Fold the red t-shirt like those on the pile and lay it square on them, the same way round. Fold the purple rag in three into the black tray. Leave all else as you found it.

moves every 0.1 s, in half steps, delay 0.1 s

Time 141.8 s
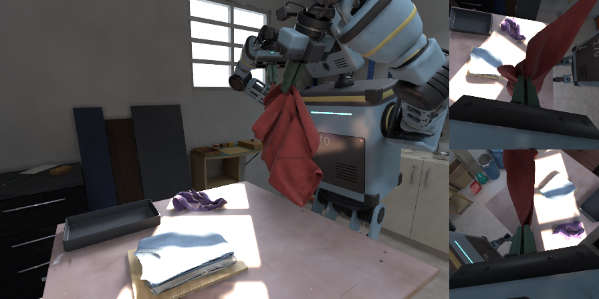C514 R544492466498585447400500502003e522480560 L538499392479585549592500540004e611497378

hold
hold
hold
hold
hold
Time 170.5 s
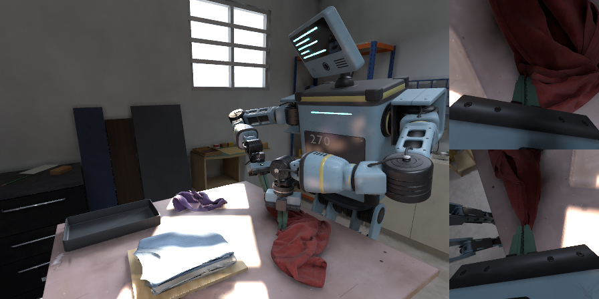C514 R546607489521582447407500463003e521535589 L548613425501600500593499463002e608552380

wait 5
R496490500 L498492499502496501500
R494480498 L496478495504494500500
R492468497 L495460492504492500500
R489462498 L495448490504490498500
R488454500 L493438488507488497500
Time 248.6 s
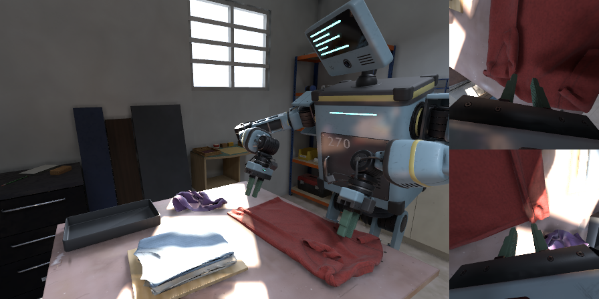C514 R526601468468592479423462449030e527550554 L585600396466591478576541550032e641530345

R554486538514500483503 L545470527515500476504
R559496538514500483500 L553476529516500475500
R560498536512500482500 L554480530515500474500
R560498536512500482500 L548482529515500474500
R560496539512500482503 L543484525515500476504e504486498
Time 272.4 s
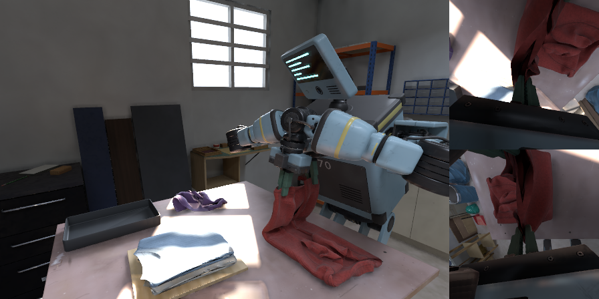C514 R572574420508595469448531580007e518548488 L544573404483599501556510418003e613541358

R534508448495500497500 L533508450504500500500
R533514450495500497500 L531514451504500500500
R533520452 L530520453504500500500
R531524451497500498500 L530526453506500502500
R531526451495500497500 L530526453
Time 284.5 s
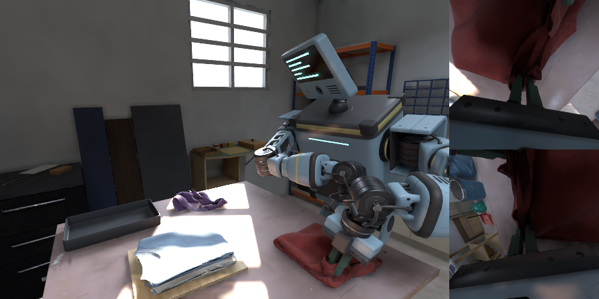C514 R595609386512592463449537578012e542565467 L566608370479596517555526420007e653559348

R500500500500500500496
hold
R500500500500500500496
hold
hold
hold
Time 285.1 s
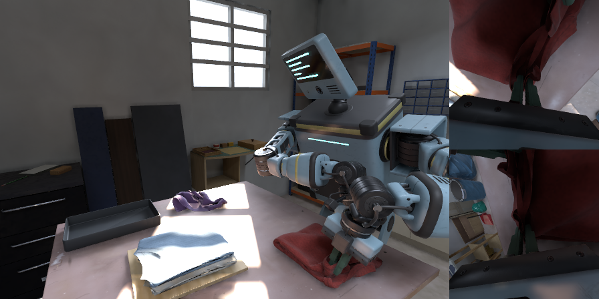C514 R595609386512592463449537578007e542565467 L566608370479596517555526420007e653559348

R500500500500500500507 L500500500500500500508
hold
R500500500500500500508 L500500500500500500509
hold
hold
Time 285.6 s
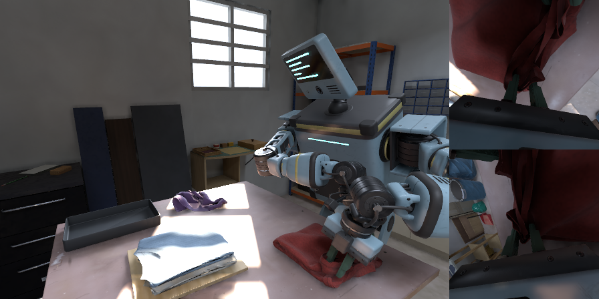C514 R595609386512592463449537578022e542565467 L566608370479596517555526420022e653559348

R502500497498500499500 L503500495498500499500
R507502490495500497500 L507500490495500497500
R511502483490500493500 L511500483489500495500
R514502478488500492500 L515500476484500492500
R513492480487500491500e498504503 L515490476482500488500
R511476483487500491503 L509478482482500488503
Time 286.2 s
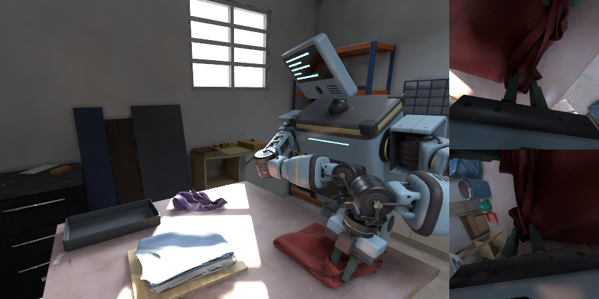C514 R597609382516589457451545575022e543567467 L569608366484598508556515419022e652557348

R504466493488500492500 L503470492482500488500
R497464505491498492504 L499466502483500486504
R487462516493498493500 L491464513484500487500e456476502
R482462529496498495503 L485464524486500489504
R476464537499498494500 L480464530489500488500
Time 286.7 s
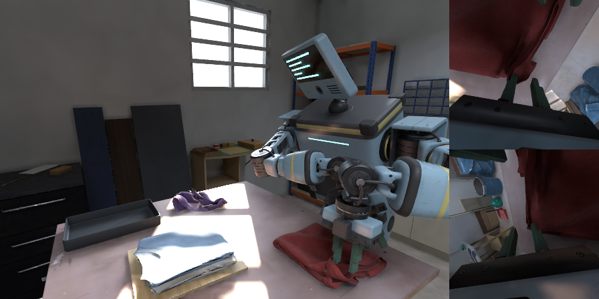C514 R597601382522583449454555570029e539566470 L569600366495600493557497418029e645553348

R475464539500498496503 L479464532490500489503
R475466539500498496500 L479468532489500491500e441474514
R475470539500496496503e463490531 L478472534488500490500e441464517
R473482542499498497500e462496537 L476482537486500489500e437456524
R472494544498498496500e465506544 L473494542486500489504e434450529
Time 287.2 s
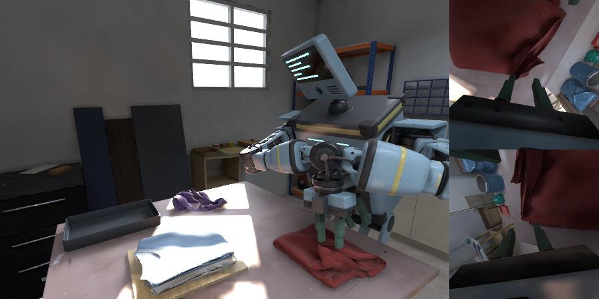C514 R590591393527582449455558568038e526564480 L563590375506598481555481419036e626544352

R471504545498498496500 L472504544486498489500e432452535
R471504545498498496504 L471502545484498487503e430450543
R472504544498500496500 L471504545484500487500e430450550
R471502545498500496500 L471502545486500489500e433448556
R471504545498498496500 L472502544486498489500e437452561
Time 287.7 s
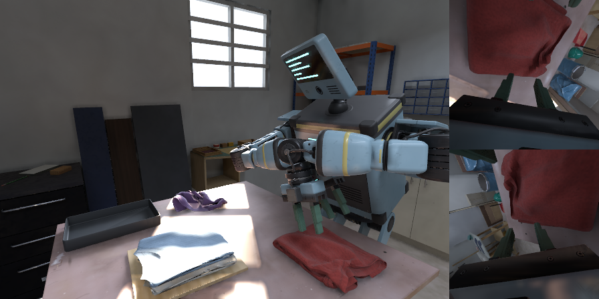C514 R582591406531579447456561566042e517568494 L555591388518593468553463423043e606530365

R472502544498498496505 L471502545483498489504e438460567
R471504545498498496500 L471504545483500489500e434474572
R471504545498498496500 L471502545486500489500e445478574
R471504545 L472502546486500489500e447488575
R472504546498500496504 L472502546484500487504e448490583
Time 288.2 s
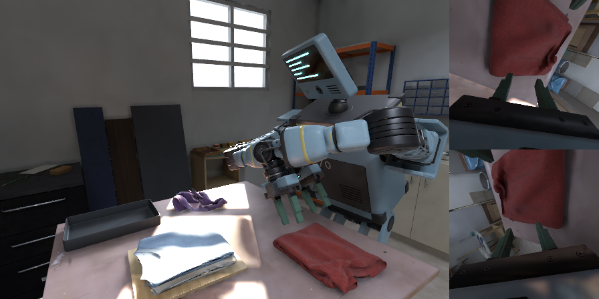C514 R574592417534577446458564564047e512571506 L547591399527586456549449430047e593523380

R473502542 L473502542486500489500e456496579
R475502539497498498500 L474500540487500491500e463508569
R479504532 L478502534488500492500e469518556
R483500522498500499500 L484500525492500495500e476514544
R490502515499500497500 L490502515495500497500
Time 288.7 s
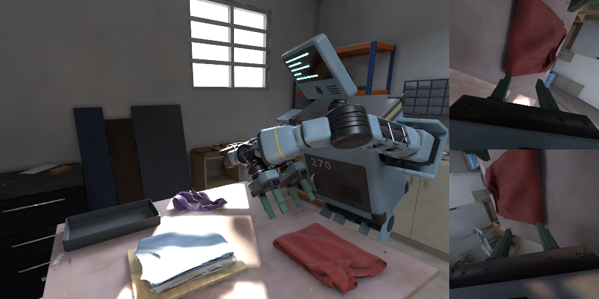C514 R567593429536575444459566562051e508573523 L540592411536575445543434438051e580525402

hold
R500500500
hold
hold
R501504498502500501500 L501504498502500501500
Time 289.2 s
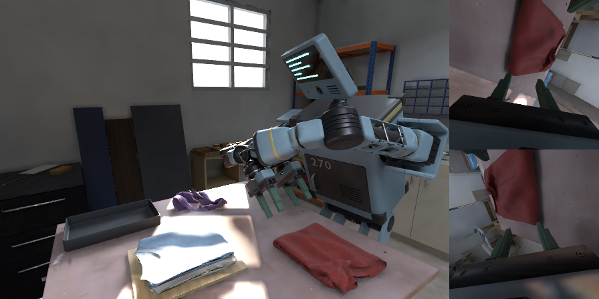C514 R566593430537574444459567562051e508573524 L539592412537574444542433439051e579525404

R502512497505500503500 L503512495503500502500
R505520492508500505500 L505520492507500504500
R508526488510500507497 L509526489511500505500
R510530488512500508500 L511532486515500507500
R510534488512500510500 L513536484513500509497
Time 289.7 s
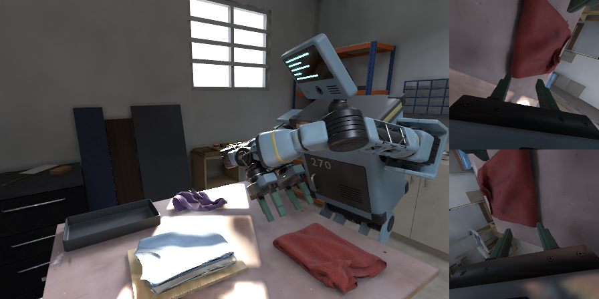C514 R567598428534579449457561566048e509573518 L540597410534579449545439435051e582527397

R511536486512500510500 L513536484513500509500
R510538488513500509500 L511538486515500510500e519508460
R508536491510500507500 L507536490512500508500e513508473
R503534495505500503500 L503534495e502516489
R500530500 L503530499e496518500
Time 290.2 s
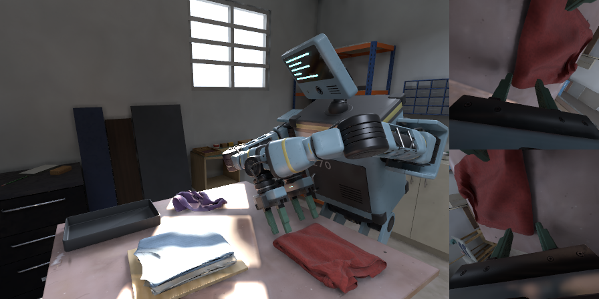C514 R570608425528587458452550572048e512575510 L543607407528587458549450428048e585530388

R499522502 L500522500e497512501
R500516500 L500516500e496510502
hold
R500500500
hold
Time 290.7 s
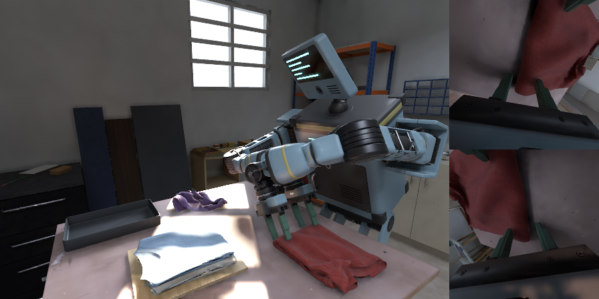C514 R570612425528587459452550572048e512576511 L543611407528587458549450428047e585532389

hold
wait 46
R502500494 L502504497
R507502490500500500494 L504506493498500499495
R507504490 L505508492
R505506492500500500494 L505508492500500500494
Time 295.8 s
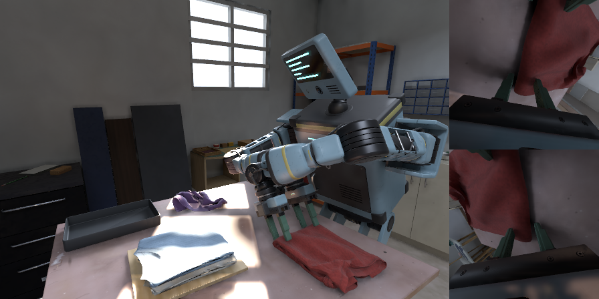C514 R571612424528587458452550572042e513577510 L543611406528587458549450428042e585532388

R503506492 L507510490
R502506494500500500490 L505510489498500499490
R503504495500500500490 L506512487497500498490
R503504495500500500496 L507508490498500499496
R503504492 L508510488
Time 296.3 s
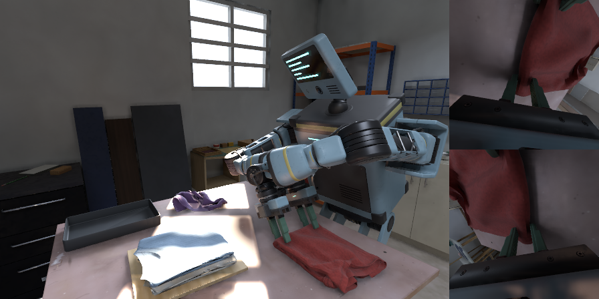C514 R572613423528587458452550572023e514578508 L544612405527587459549451428024e586532387

R503504492500500500492 L506510487498500499491
R504504493 L507510485
R503504495500500500494 L505506489498500499495
R503502495 L505506489
R503500495 L504504491
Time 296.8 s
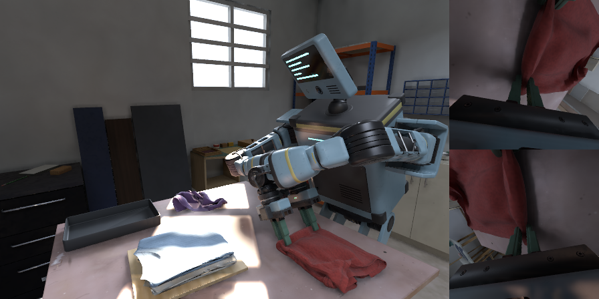C514 R573614422528587458452550572012e514578507 L545613404528587459549450428012e586532386

R500500496 L504504493498500499494
R499500497
L501502498500500500503
R500500500500500500495 L500502500500500500497
L497504501500500500494
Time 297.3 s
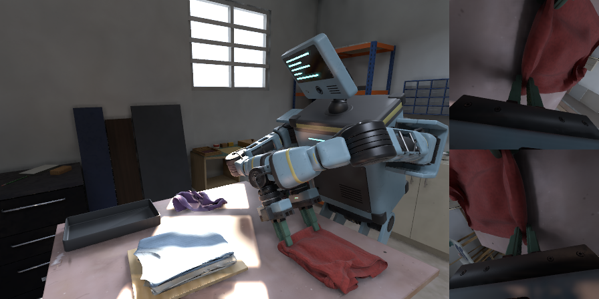C514 R573614421528586458452550572009e515578506 L546613403528586458549450429009e587532385

hold
hold
hold
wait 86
R500494500 L500492500
R501482498502500501500 L501482498503500502500
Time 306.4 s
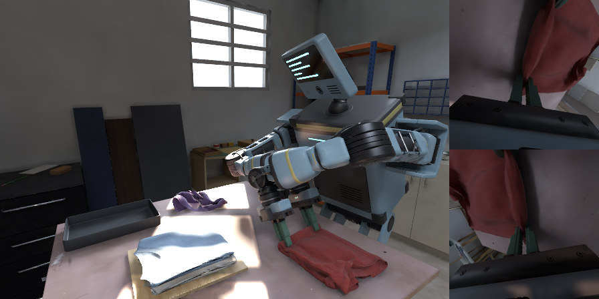C514 R573613421528586458452550572008e515578506 L546612403528586458549449429008e587532385

R502470497503500502500 L501470498
R503462495503500502500 L502460497503500502500e514472490
R505454496503500502500e495464478 L503452495503500502500e515464491
R506452494503500502500 L503450495503500502500
R505450492505500503500 L505450492503500502500
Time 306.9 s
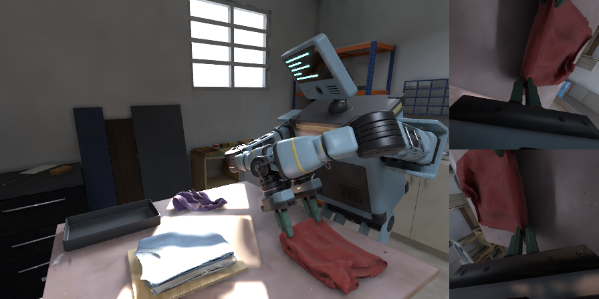C514 R574602420526588461451547574008e514570501 L547602401526588461550453428007e591525382

R508450488505500503500 L506450487505500503500
R510452488505500503500 L507450485505500503500
R510452488506500502500 L509452487505500503500
R510452488505500503500 L509452487503500502500e525470487
R509452487503500502500 L509452487503500502500e528470487
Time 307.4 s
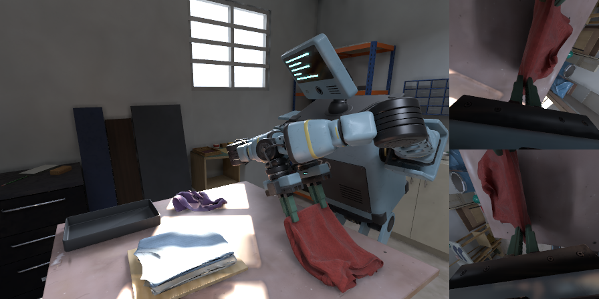C514 R576588416523591465450542576008e516560492 L549588398523591465551458425007e598517377

R508452488505498503500 L508452488505498503500e529474485
R505452489507498504500 L506452487507498504500e530478483
R504450491508498505500 L504452486508498505500e530480483
R503452492508496505500 L503452488508496505500e528480487
R501452491507496507500 L501452487508496505500
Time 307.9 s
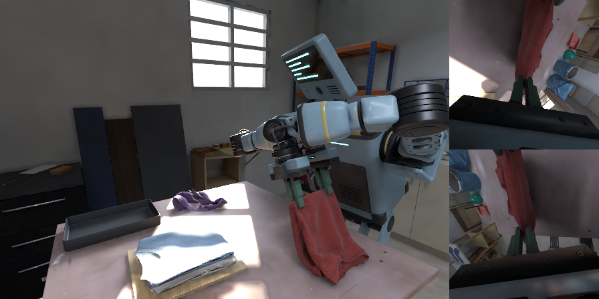C514 R578575413520594472447535577008e520549484 L551574394520594471555465424007e606511373

R497454493507496507500 L500452488508494505500
R488454500508488505500 L496454488508488505500
R479456503508482505500 L490456489507482507500
R472456506507480507500 L488458490507480507500
R471456508508478510500 L488458490507478507500
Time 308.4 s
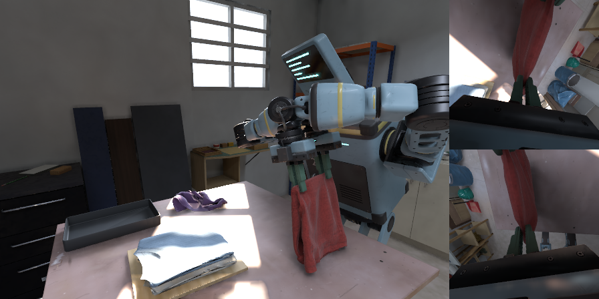C514 R574564413518596480437527573008e523541481 L550563391517596480564474428007e610508371

R471458508509478508500e505450503 L486458489507478507500e506484506
R470460507507478507500e503442509 L488460490507478507500
R466468509506478509500e501448513 L487466494505478508500
R465478510505478508500e499454516 L485476497503476507500
R462484511503476507500e494472517 L486486500503476507500
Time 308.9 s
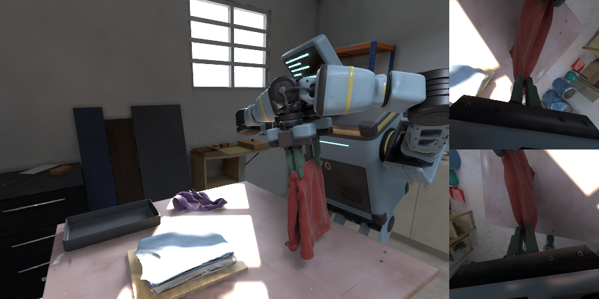C514 R565553415513599491420516558008e524526484 L546552389514599490581483444007e611505373

R459488512503476507500e492476519 L484490502502476508500
R459500512503476507500e491478521 L486500503501476506500e499498502
R461492513502476508500e495468523 L484492502503476507500e497498505
R460494514503476507500e496474521 L486494503503476507500e495502504
R461492513503476507500e496482517 L486492503503476507500
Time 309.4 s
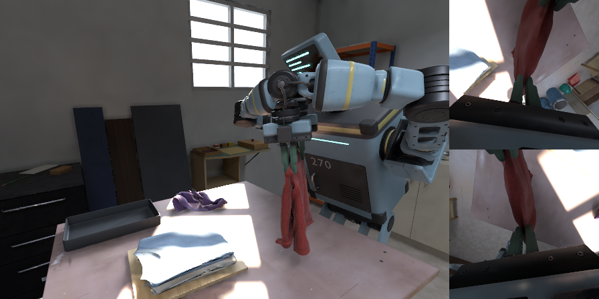C514 R555551418509599495409510540008e522520488 L542551389510599495592489461007e611504374

R459492512503476507500e496482517 L484490502502476508500
R459494512503476507500e498478518 L486494503501476506500
R459492512502474508500e498480518 L485494505501474506500
R461494513502476508500e494496513 L486496503503476507500
R465492510503478507500e498490511 L487492501503478507500
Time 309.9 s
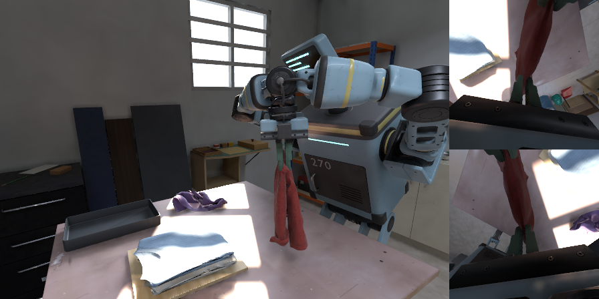C514 R542549422503600499401503516008e521515494 L538548391504600499599496486007e610504375

R467494507502480504500e500482514 L487494501501480506500
R472496506502484504500e501484513 L489498502500484504500
R480498506501488503500 L493498500501488503500
R491498503501494503500
L500498500
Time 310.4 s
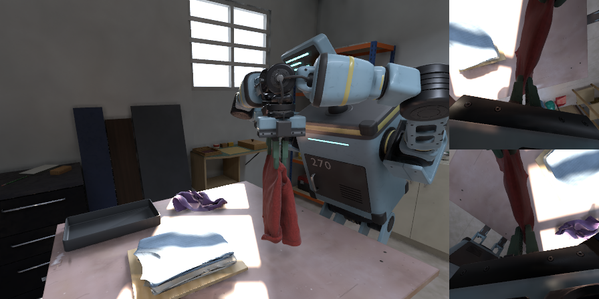C514 R536548424500600500400500503008e521512496 L535547391501600500600499499007e610503376

hold
hold
hold
hold
L500500500500498500500
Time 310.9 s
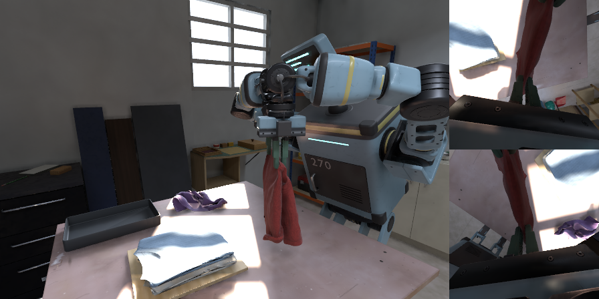C514 R536548424500600501400500503008e521512496 L535547391501600500600499498007e610503376

hold
hold
hold
hold
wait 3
R490498501499494502500 L494500501501496503500
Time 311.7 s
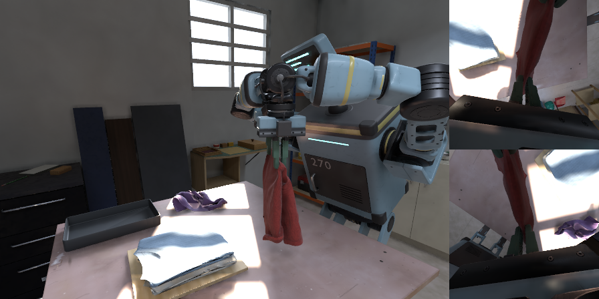C514 R536548424500600501400500503008e521512496 L535547391501600500600499499007e610503376

R480498501500490504500 L491498503500492504500
R472498503498488506500 L488498504498488506500
R466496504500484507500 L483498504497484508500
R459496504499482509500 L480498506499482509500
R455496504499480509500 L478496508501480510500
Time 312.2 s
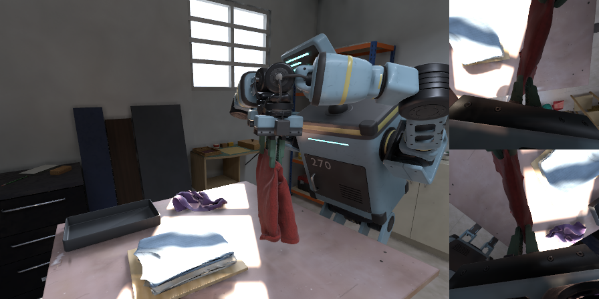C514 R528547425494600499401494490008e520513498 L531547392494600499599506511007e609503377

R453496503498478511500 L477496506499478509500
R454496501498480511500 L475496505498480511500
R451496499499482513500 L472498503497482512500
R448498495496484517500e497494512 L469498499495484516500e497488512
R448498492494484517500 L465498499495484516500
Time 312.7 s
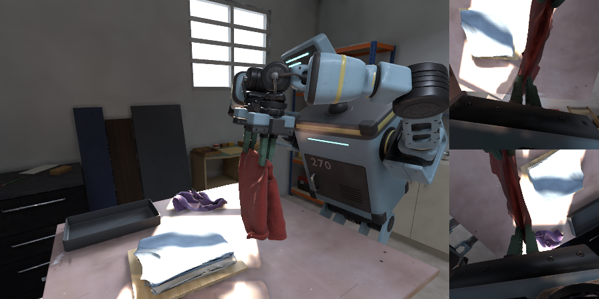C514 R515546424483598495405483473008e518513501 L524546393484599495594517529007e607501379

R448496492494484517500 L463496498495484516500
R448498492495484516500 L463498498494484517500
R446498491495486516500 L463498498495486518500
R448498488494488517500 L463498495494488517500
R451496487492490519500 L460500491492490519500
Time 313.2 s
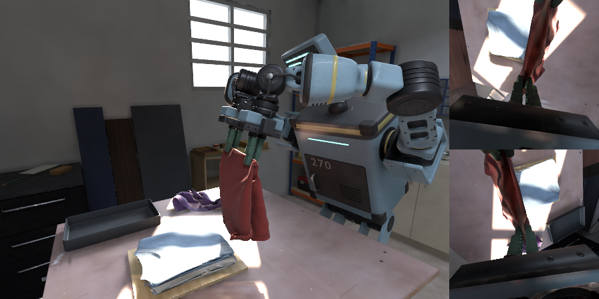C514 R500546422470594487414467462008e516514504 L514545392470594486586533540007e605501382

R452498486490492520500 L460500488492492519500
R454498482490496520500e496500509 L459500486490496520500e493498510
R457500482490496520500e498498506 L458500485489498521500e495496508
R457498482489496521500 L458498485489498521500
R454498482489498521500 L458498485490498522500
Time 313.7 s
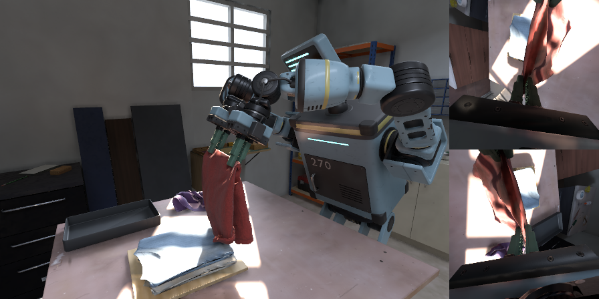C514 R489546418456587478423450461008e515514505 L504545388455587477577550540007e603501384

R454500482489498521500 L458500485491498521500
R454498482489498521500 L459500483490498520500
R456498483489498521500 L459498483489496521500
R457498482490498520500 L457498482489498521500e488504511
R456498479490498520500 L455500481489498521500e487506513
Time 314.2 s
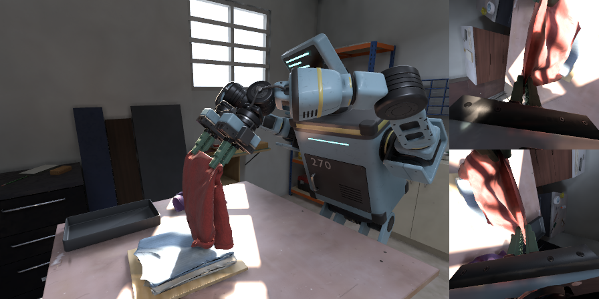C514 R475545413439572468436431466008e514517506 L491545383439573468563569535007e599503386

R454502475490498520500 L455502481490498520500e484512511
R452504474490500520500 L453504477491500518500e480520509
R452504474491500518500 L452506474491500518500e477524509
R452506474491500518500 L452506471491500518500e477528509
R454504472491500518500 L451502476490502520500e475526513
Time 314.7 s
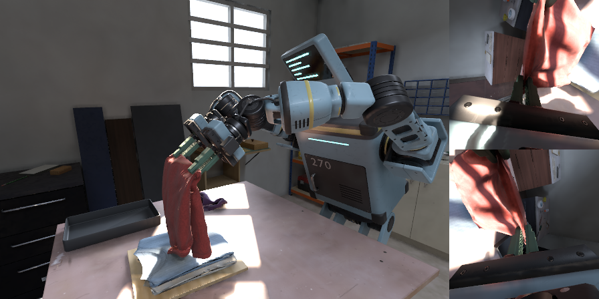C514 R463546406429559462448419472008e513521504 L479546377429559462551580530007e595507388

R454504472489500517500 L452504474490500520500e476536508
R452504474488500518500 L452504474491500518500e471546508
R452504474490500520500 L452504474491500518500e474546511
R456504476491500518500 L455506478491500518500
R462502478491500513500 L461502479492500516500
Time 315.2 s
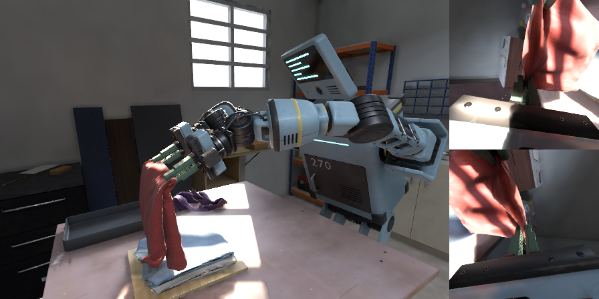C514 R450548399420543457463410480007e515527497 L466547370421543457537590522007e587518391

R470504483492500512500 L470502483494500513500
R480502487496500509500 L477500488496500509500
R490500493498500506500 L487500494497500505500
hold
hold
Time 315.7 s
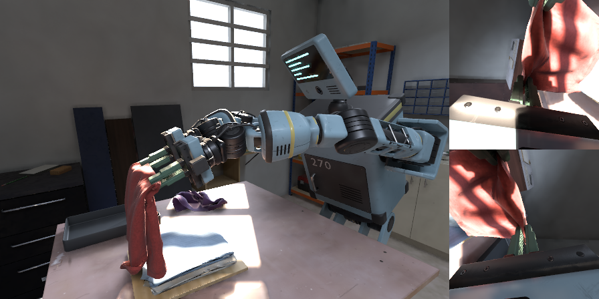C514 R444548395417534456470406483007e516531492 L460548366418535455529594518007e582526396

hold
hold
hold
hold
hold
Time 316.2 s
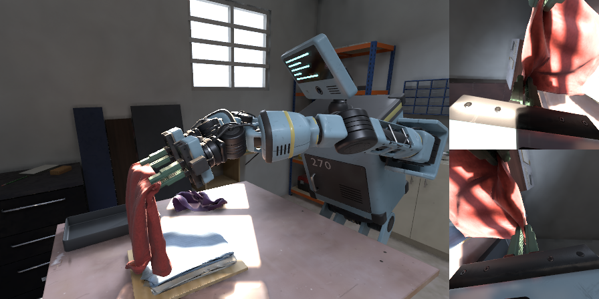C514 R444548396417534456470406483007e516531492 L460548366417535455529594518007e582526396

hold
hold
hold
hold
hold
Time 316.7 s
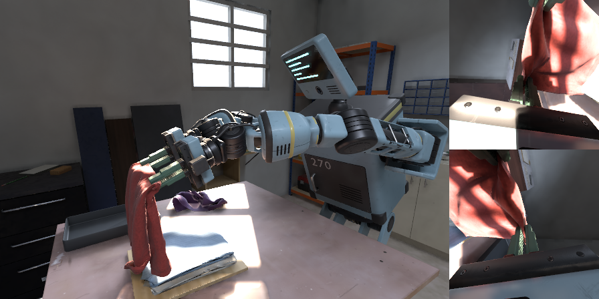C514 R444548396417534456470406483007e516531492 L460548366417535455529594518007e582526396

hold
hold
hold
hold
hold
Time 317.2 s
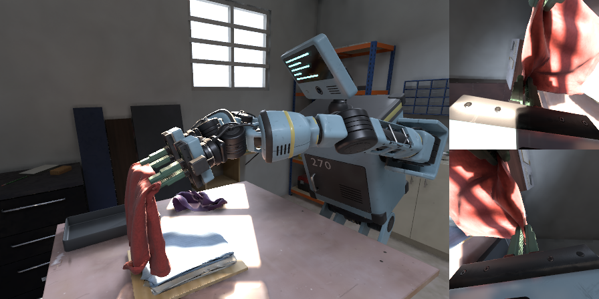C514 R444548396417534456470406483007e516531492 L460548366418535455529594518007e582526396

hold
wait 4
R497498498498500503500 L497498498498500503500
R493496496497500505500 L494496498496500507500
R489496495495500508500 L491496496495500508500
R487494494493500510500 L488492492495500511500
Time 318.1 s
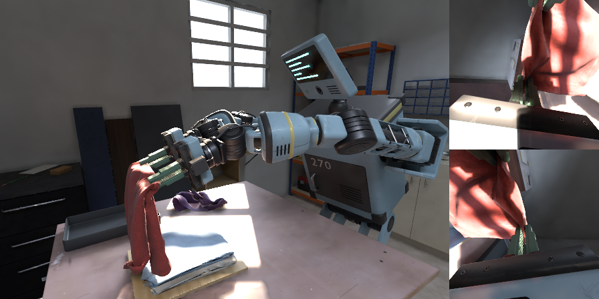C514 R443548395416531455473405485007e517532492 L459547366416531455527595516007e582527396

R485492493492500512500 L485492490494500513500
R487490491493500515500 L484492492493500515500
R485496490493500515500 L483496494493502515500
R483502489491500513500 L482498491491500513500
R482506491492500512500 L482504491491500513500
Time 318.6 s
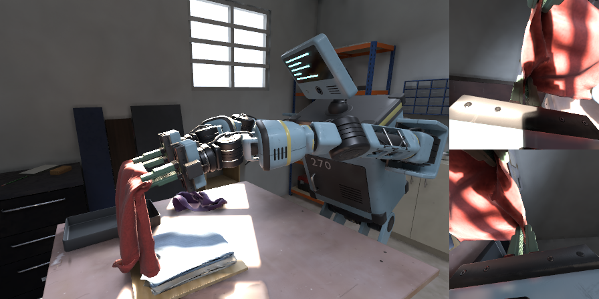C514 R439546393413518453484402491007e518536488 L455546364413518454515598511007e578534400

R484510492494500513500 L484510495494500513500
R495520497e504512493 L495520497e494534506
R505528503500500500500 L506528502500500500500e508508472
R517524511502500494500 L516526505503500495500
R525524514505500489500 L523522512505500489500
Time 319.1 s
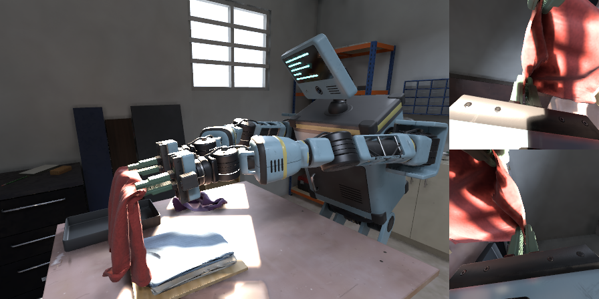C514 R437551392413511453490401494007e519538487 L453550363413512453509599507007e578541401

R526522515509500487500 L528522516506500487500
R525520516508500488500 L529522514506500487500
R526524515506500487500 L527524513506500487500
R526526515505500489500 L526526515508500488500
R526524515507500490500 L526524515507500490500
